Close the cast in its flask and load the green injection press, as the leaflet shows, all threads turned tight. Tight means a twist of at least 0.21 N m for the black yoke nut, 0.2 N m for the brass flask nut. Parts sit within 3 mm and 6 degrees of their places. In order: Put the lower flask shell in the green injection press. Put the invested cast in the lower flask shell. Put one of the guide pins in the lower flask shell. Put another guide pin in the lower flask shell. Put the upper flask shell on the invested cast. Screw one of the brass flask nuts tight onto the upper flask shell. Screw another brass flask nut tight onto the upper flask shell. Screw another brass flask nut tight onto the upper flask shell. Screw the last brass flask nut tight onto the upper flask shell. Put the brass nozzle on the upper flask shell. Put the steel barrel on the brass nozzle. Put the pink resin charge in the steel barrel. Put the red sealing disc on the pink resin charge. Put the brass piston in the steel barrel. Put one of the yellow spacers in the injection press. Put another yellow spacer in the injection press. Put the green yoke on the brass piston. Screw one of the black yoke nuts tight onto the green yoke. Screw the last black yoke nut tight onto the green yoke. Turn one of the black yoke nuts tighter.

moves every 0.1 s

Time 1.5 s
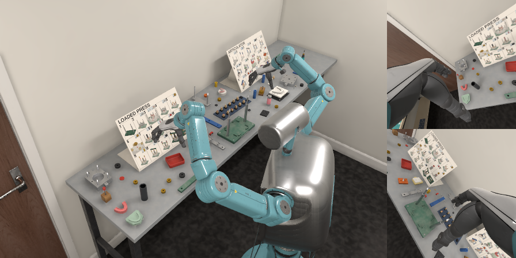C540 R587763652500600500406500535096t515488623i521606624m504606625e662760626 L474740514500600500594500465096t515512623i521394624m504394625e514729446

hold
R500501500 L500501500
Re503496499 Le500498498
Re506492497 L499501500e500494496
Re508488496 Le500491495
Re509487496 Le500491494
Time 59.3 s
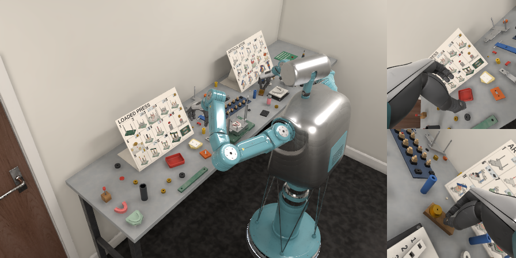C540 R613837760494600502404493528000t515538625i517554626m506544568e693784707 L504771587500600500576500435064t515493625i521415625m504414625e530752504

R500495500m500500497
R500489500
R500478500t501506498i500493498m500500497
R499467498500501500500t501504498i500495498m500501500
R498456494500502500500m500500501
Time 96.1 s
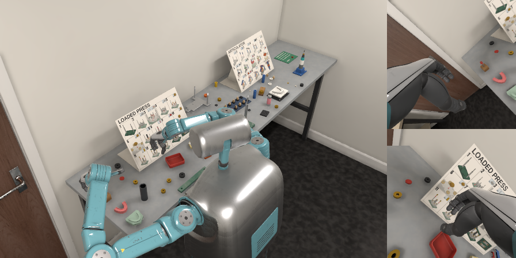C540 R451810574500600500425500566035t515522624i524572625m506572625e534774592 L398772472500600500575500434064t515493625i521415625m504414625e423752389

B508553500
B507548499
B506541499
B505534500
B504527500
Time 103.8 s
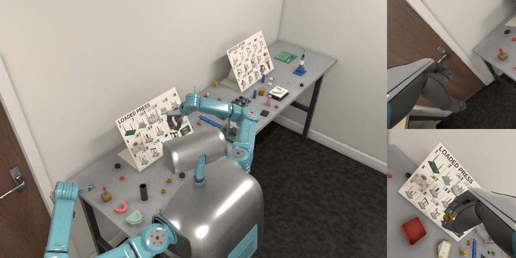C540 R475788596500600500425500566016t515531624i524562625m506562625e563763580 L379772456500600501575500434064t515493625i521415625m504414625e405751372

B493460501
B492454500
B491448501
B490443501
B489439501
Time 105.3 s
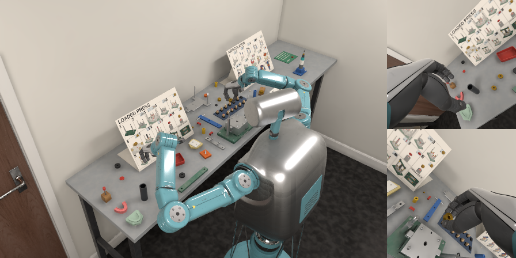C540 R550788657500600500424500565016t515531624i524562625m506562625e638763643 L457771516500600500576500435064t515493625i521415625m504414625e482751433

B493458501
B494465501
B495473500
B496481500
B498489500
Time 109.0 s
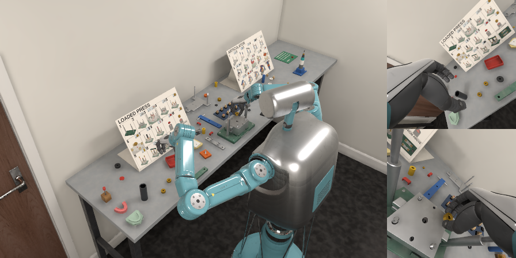C540 R561822668500600500424500565016t515531624i524562625m506563625e653774653 L471771528500600500576500435064t515493625i521415625m504414625e497751445

hold
R500500500
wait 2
R500500499500521500500t501507498i499498499e488500503
R501500499499543500500t501506499i500498500m500496499
R500500499500552500500
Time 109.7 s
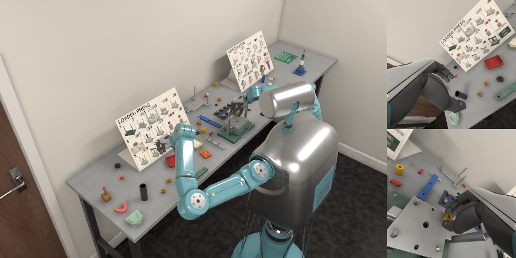C540 R561823668500600500446500584017t515531624i524562625m506563625e648775654 L471772528500600500576500435064t515493625i521415625m504414625e497752445

R500501499500553500500t501506499m499495498
R500501499500554500500
R500501499500554500500t501504499i499498499m500496498e449503497
R499502499500553499500t500503499m500497499e452481499
R499501499500549499500t500502500i499499500m500498500e456465499
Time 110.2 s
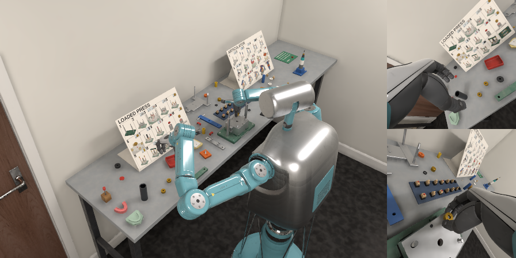C540 R561823668499600500538501593017t516531624i524562625m506564625e624777654 L471771528500600500576500435064t515493625i521415625m504414625e497751445

R500500499500534499500t500501500i500499500m500499500e472471499
R501500499500513499500t500499500i501500500m499500500
R501501499500484500500i500501500m500500499e509479504
R501501500500460500500t500498500i500502500m500501500e528473507
R502500499500448500500t500497500i500502500m500502500
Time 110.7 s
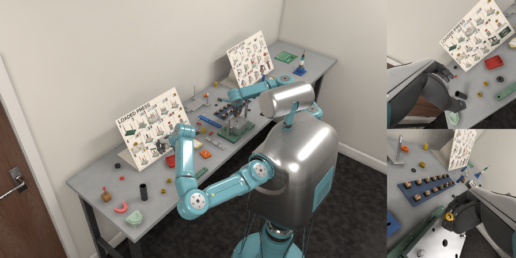C540 R561823668500600500540500592020t516530624i525564626m506565626e622763655 L471771528500600500576500435064t515493625i521415625m504414625e497751445

R501501499499446500500t500497500i500502500
R501501500499446500500t500498500i500502500
R501500500500446500500
R501500500500446500500
R501500501500449501500t500503500i499496499m501496499
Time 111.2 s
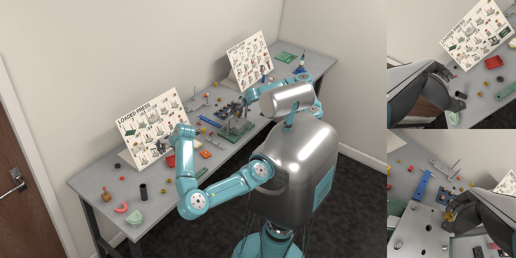C540 R561824667501600500445501584025t515527624i525567626m506567626e647762656 L471771528500600501576500435064t515493625i521415625m504414625e497751445

R500499502500466501500t500504499m501497499
R500499501500488501500t501513497i498493498m500493497
R499500500500517500500t502520493i498489497m499490496e489498502
R500500499500541500500t502519494m499490496
R499499500500552500500t501517494e458500506
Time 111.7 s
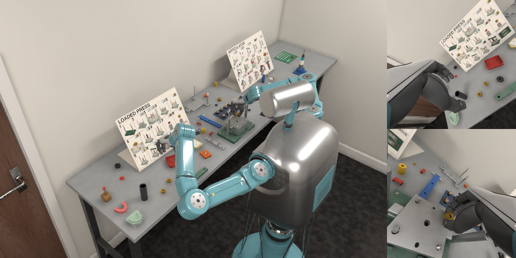C540 R561824668500600500443500582015t516534623i524563625m506564625e647762656 L471771528500600500576500435064t515493625i521415625m504414625e497751444

R499500500500554500500t502517494i498490497m500490496
R499499501500555500500t502515495e448502501
R500499501501555500500t502513495i498492497m501493497
R500500500501554500500t502512496i499493498m501494498e453503495
R500500500500551500500t501509497i499495498m500496498e457494493
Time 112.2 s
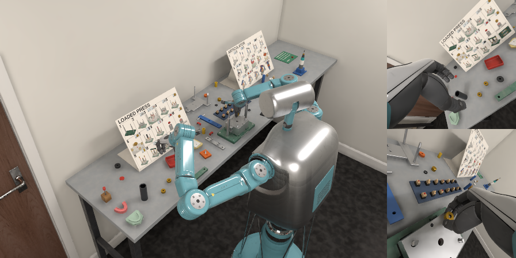C540 R561824668499600500537500593015t515533623i524562625m506563625e623764655 L471772528500600500576500435064t515493625i521415625m504414625e497751445

R500499500500534499500t500503499i500498499m499498499e471489494
R500499500500512499500t500499500i500501500m499500500e488489497
R501499500500483500500m500501500e510488502
R501499500500460500500t500499500i499502500m500502500
R501500499500448500500t500499500m500502500
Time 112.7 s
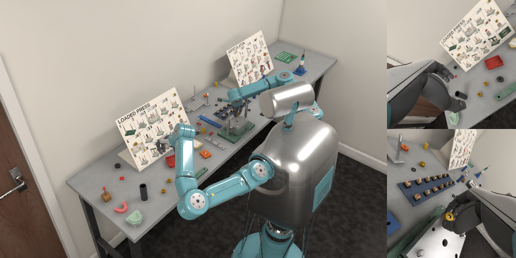C540 R561823668500600500540500592019t515531624i524564625m506565625e621758655 L471771528500600500576500435064t515493625i521415625m504414625e497751445

R501501499500446500500
R501500500500445501500m500499500
R501500500500445500500m500499500
R501500500500445500500t500499500e548501496
R501500500500449501500t500500501i500499501m501498501
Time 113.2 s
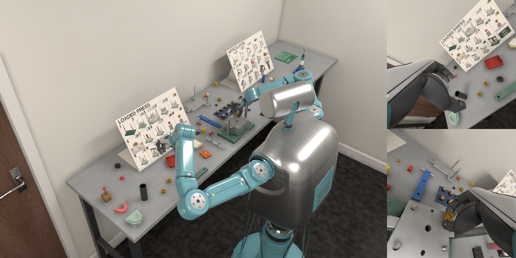C540 R561824668501600500445500584020t515530624i524566625m505565625e646758656 L471771528500600501576500435064t515493625i521415625m504414625e497752445

R500499500500466501500t500504500i500499500m501498500
R500499501500488501500t502517495i499492498m500492497
R499500500499517500500t503527489i498486495m500487494
R499500499499540500500t502521491i498489496m500490495e472497505
R498499500500552500500t501514495i499491497m500492497
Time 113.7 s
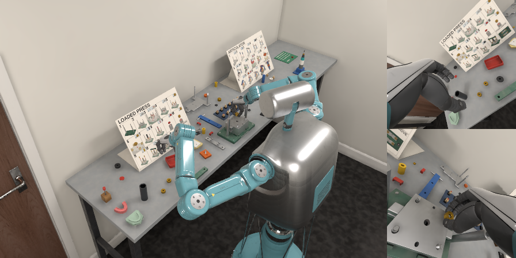C540 R562824668500600499443501582014t515535623i524564625m506563625e647758656 L471771528500600500576500435064t515493625i521415625m504414625e497752445

R498499500501555500500
R499499500501555500500t502516495i498491498m500491497e448500500
R499499501501555500500i498492498m500492497
R499499501501555500500t502515495i498493498
R499499500501552500500t502511497i499495499m500495498e457503492
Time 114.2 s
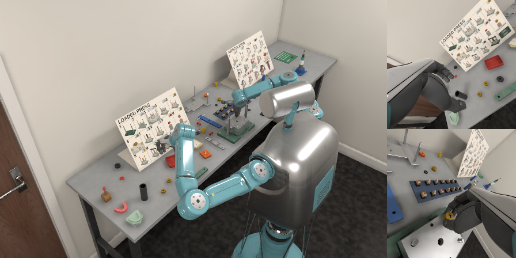C540 R561824668500600500537500593015t515533624i524563625m506563625e622760655 L471771528500600500576500435064t515493625i521415625m504414625e497751445

R500499500500535500500t501504499i500498500m500498500e472496494
R500499500500512500500t500499500i500501500m500501500e488491497
R500499500500483500500i500501500m500501500e510489502
R501500500500459500500t500499500i500502500m500502500
R501500500500448500500t500499500
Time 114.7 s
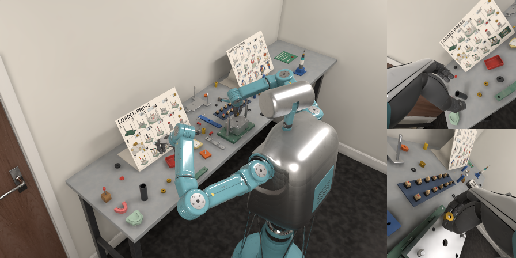C540 R561824668499600500540500592019t515531624i524565625m506565625e620756655 L471771528500600501576500435064t515493625i521415625m504414625e497751445

R501500500500446500500m500501499
R501500500500446500500t500499499i500500499m500500499
R501500500500445500500e550500499
R501500500500445500500
R501500500500449501500t500500501i499499501m500501501
